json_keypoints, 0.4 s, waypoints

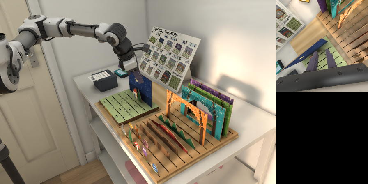R 726 31 186, 37 0 -93, -40 -90 -16, 24. Base. Camera 344 -685 591, 39 77 -50, 86 -50 -9
{"arm": {"points": [680.9, 31.3, 296.8, 734.6, 51.3, 189.1, 716.7, 11.4, 181.9]}, "base": [0.0, 0.0, 0.000]}

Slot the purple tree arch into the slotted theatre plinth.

{"arm": {"points": [776.1, -34.6, 308.8, 819.4, -21.7, 195.4, 784.6, -48.1, 187.8]}, "base": [0.0, 0.1, 0.000]}
